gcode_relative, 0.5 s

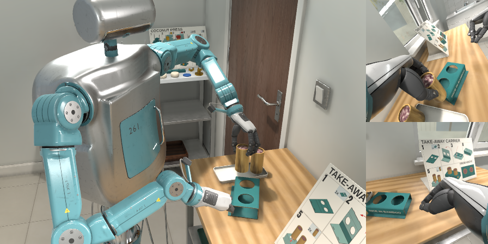R 396 10 119, 1 67 -74, 100 0 1, 0, tips 16 38 125, 17 50 125, 6 44 74. L 368 279 155, 7 -29 -95, -95 28 -15, 42, tips 15 -15 125, 22 -71 125, 4 -72 125. Base. Camera 670 -838 843, -39 80 -45, 90 43 -1

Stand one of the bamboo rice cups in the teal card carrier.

T2 G91 G1 X42.5 Y-98.5 Z0.7 A0.0 B0.5 C4.6 S27.0
